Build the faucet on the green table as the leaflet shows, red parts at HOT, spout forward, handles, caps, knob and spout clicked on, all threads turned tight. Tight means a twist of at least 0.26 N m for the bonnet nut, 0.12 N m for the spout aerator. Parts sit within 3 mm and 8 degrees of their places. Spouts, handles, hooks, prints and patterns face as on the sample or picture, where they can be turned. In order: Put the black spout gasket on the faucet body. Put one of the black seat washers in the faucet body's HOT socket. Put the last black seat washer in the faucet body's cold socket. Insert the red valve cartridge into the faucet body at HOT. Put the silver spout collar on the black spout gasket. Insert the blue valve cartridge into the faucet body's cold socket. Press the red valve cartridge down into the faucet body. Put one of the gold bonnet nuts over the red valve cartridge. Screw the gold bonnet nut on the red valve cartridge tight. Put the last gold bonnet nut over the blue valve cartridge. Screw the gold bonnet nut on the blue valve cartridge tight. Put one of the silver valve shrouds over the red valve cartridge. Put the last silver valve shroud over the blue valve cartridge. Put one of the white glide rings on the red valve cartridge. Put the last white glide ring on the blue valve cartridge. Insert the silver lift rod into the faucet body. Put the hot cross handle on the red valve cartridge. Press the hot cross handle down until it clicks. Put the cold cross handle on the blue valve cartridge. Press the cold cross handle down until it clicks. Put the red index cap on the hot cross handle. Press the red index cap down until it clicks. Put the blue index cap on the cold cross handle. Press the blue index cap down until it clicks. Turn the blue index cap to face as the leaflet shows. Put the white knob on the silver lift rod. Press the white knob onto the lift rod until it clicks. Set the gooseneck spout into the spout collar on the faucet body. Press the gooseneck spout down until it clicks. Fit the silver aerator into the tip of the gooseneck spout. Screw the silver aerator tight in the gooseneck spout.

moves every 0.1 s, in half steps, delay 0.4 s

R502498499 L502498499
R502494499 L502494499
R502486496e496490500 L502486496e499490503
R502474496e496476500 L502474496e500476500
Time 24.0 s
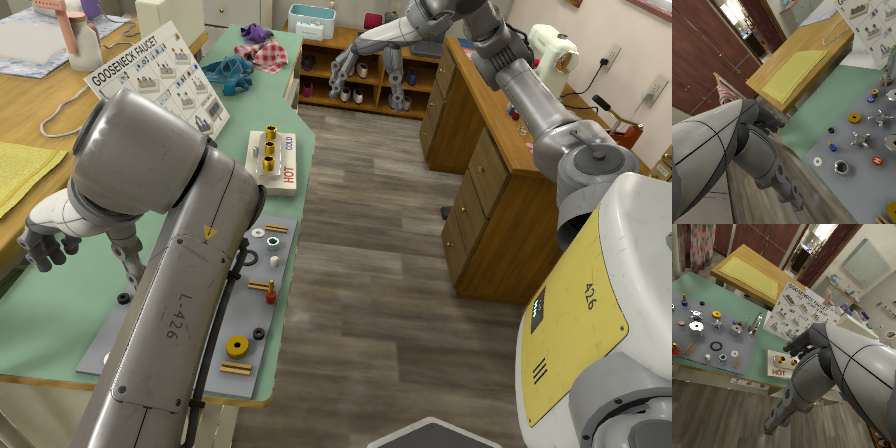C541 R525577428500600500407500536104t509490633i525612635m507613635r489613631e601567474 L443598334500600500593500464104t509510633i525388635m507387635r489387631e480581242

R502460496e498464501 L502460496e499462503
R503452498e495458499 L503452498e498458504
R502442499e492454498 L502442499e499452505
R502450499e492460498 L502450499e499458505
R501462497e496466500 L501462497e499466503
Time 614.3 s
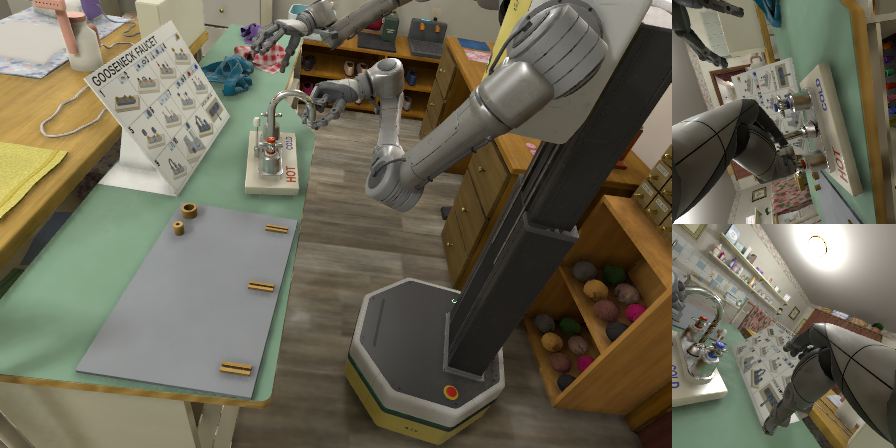C541 R469612554459579454448438441104t509490633i525612635m506613635r489613631e580556608 L501625492449547428581500442011t515469634i517434634m507452568r489454560e550626432

L504498502t500499500i500501500e490494503
L505498501500504500500t500501500i500499500e488494500
L504496500500508500500e498502492
L505496497500530500500t500500499i500499500e498510457
L508498491500570500500t500500499i500499500
L509500483500598500500t500503500i500496500e452498329
L509500479500608500500t500503500i500493500m500501505r500502505e431466302
L506500483500588500500i499493501m500501506e438448333
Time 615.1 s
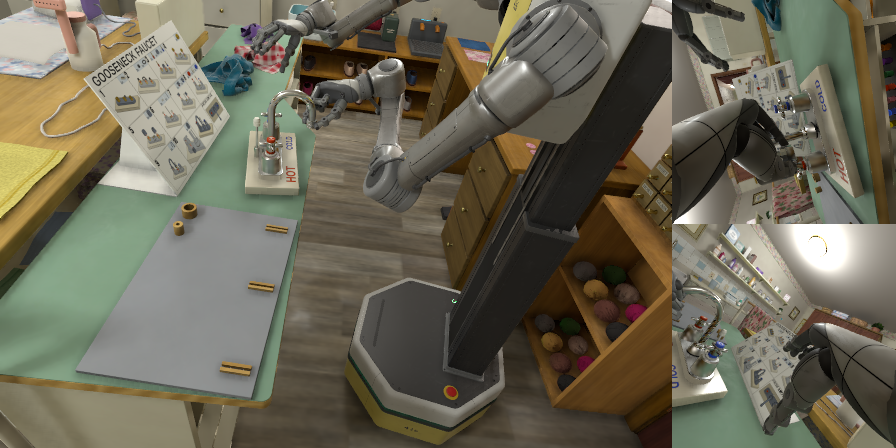C541 R469612554459579454448438441104t509490633i525612635m506613635r489613631e580556608 L501625492447547430580500440014t515472634i517432635m507452568r489454560e549626431

L506498490502546499500t500501500m500500506r500501506e464462410
L503498498502514499500m499500506r500501506e486486471
Li500499500m499501506r500501506
hold
Lm500500502
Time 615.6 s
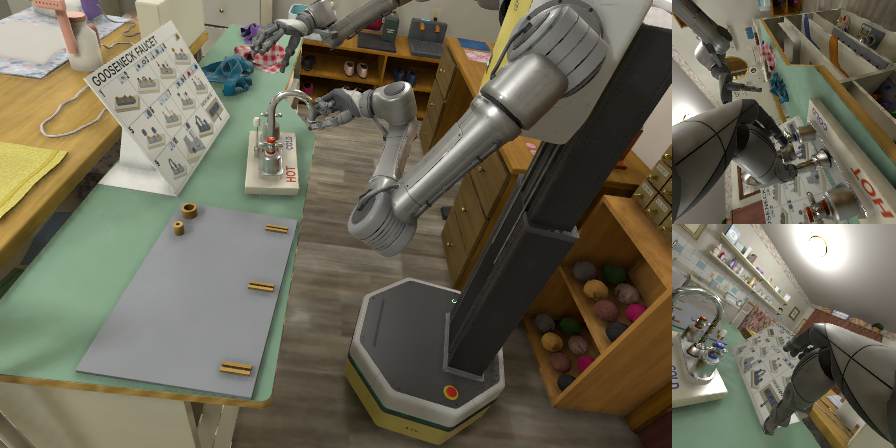C541 R469612554459579454448438441104t509490633i525612635m506613635r489613631e580556608 L502625492412546487514500401021t514476634i517425635m507453572r489455564e537622392

hold
L500498493
L500498493
hold
hold
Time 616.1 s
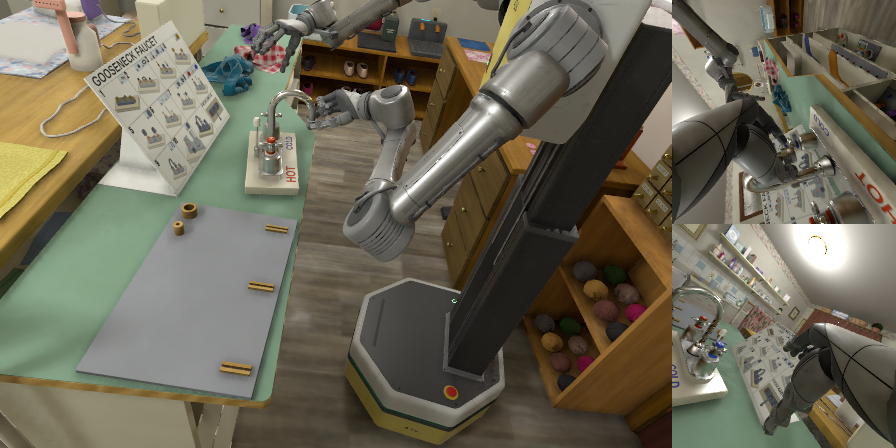C541 R469612554459579454448438441104t509490633i525612635m506613635r489613631e580556608 L502625492412547493508500400022t514476634i516422636m506454579r489457571e536620388

hold
Lt500498500i500503500
Lt501495500i500506500
L502498499500498500500t501492500
L502498499500494500500t501496500i500506500
L500498500500484500500t500497500i500506500
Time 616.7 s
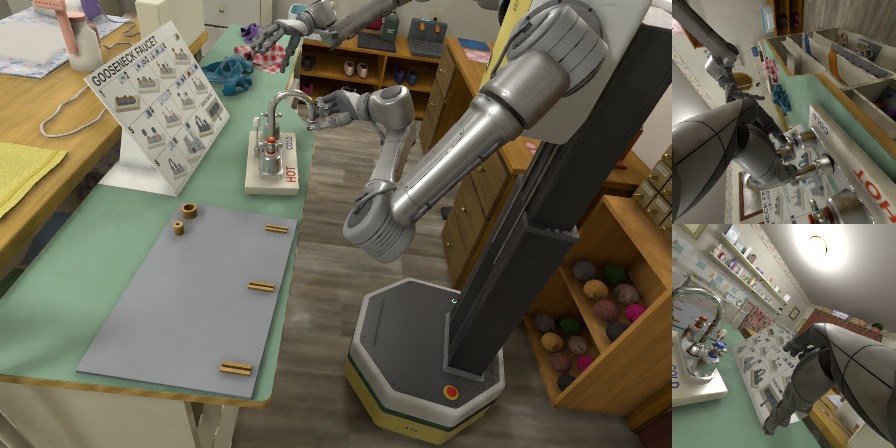C541 R469612554459579454448438441104t509490633i525612635m506613635r489613631e580556608 L502625491412547493508500400022t514476634i516422636m507453580r489457571e536620388

L499498503500474500500t500500499i500502500
L500498504500462500500t501493499i501508498m500500499r500500499
L500498507500450500500t501485496i502515495m500500497r500500497
L500498507500444500500t502478494i503520493m500500496
L501498506500444500500t502479493i503518493r500500497e530510603
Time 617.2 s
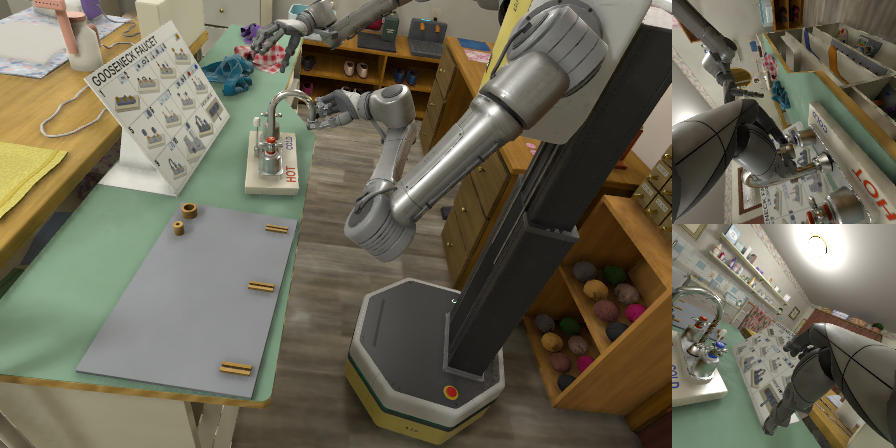C541 R469612554459579454448438441104t509490633i525612635m506613635r489613631e580556608 L501625491413547488514500401012t515470634i517430636m507453580r489457571e537622391

L503498505500450500500t502478493m500500497r500500497
L503498505500454500500t502478493m500500497r500500497
L504498507500456500500t502479493m500500497r500500497
L504498507500458500500t502479493m500500497r500499497
L504498507500474500500t502479493m500500497r500499497
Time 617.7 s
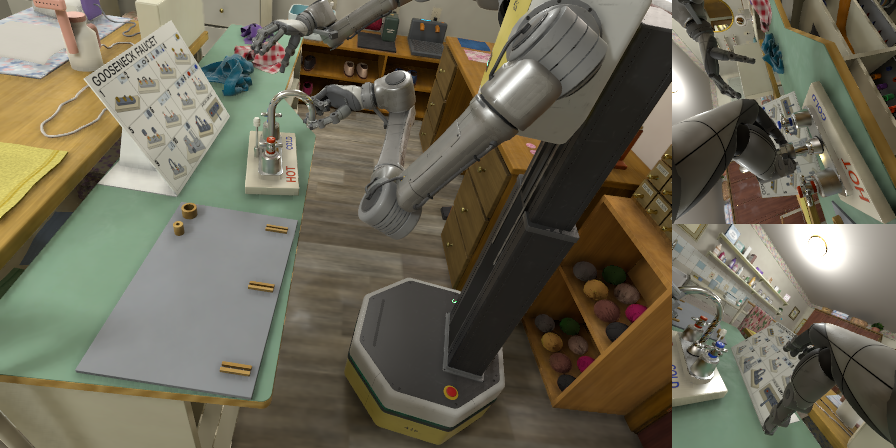C541 R469612554459579454448438441104t509490633i525612635m506613635r489613631e580556608 L500625491427547451555500417007t516468634i517435634m507453576r489457568e546628414

Lt502479493m500500497
Lt502479493m500499497r500499498
L506498503501500502500t502479493
Lt502480493m500499498r500499499
Lt502480493m500499499r500499499
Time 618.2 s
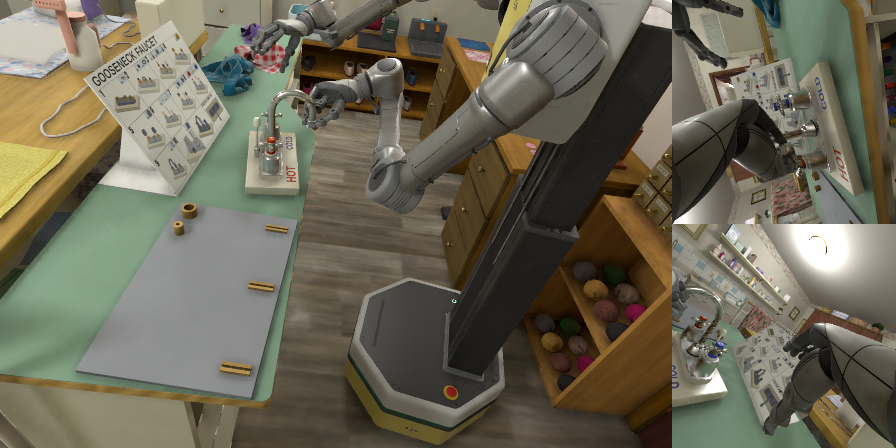C541 R469612554459579454448438441104t509490633i525612635m506613635r489613631e580556608 L500625491449547428581499442007t516467634i517435634m507453571r489456563e550627432

L502498499t502480493
Lt502480493
Lt501481493i502516495
Lt501481494
L501498497t502481493
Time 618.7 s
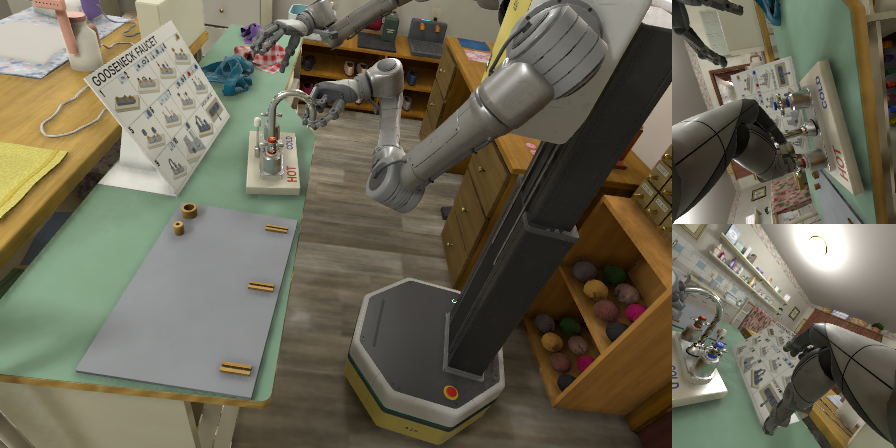C541 R469612554459579454448438441104t509490633i525612635m506613635r489613631e580556608 L501625491449547428582500442007t516466634i517435634m507451567r489454560e550627431

Lt502481493
Lt501482493
Lt501483494
Lt501484494i503514494
L503498505t500492498i501507498
